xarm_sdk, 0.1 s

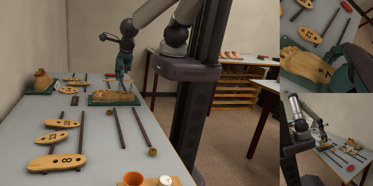R 324 49 115, 0 24 -97, 0 -97 -24, 49, tips 15 14 124, 24 78 125, 7 78 125, -10 42 56, -22 42 51. Base. Camera 458 899 378, -25 -90 -35, -97 23 10
arm.set_servo_cartesian([324.1, 49.5, 115.1, -166.3, 0.2, 0.0])
arm.set_gripper_position(435)
arm.move_thumb(15.2, 13.8, 124.4)
arm.move_index(24.1, 77.8, 125.3)
arm.move_middle(6.6, 78.0, 125.2)
arm.move_ring(-10.1, 42.5, 55.8)
arm.move_little(-22.0, 42.1, 50.5)
base.move(0.0, 0.0, 0.0)

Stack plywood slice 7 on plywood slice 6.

arm.set_servo_cartesian([322.7, 48.6, 113.2, -165.9, -0.2, 0.1])
arm.set_gripper_position(305)
arm.move_thumb(16.2, 31.8, 121.5)
arm.move_index(22.5, 68.5, 123.7)
arm.move_middle(6.2, 69.7, 123.5)
arm.move_ring(-10.2, 42.6, 55.7)
arm.move_little(-21.4, 41.7, 50.6)
base.move(0.0, 0.1, 0.0)
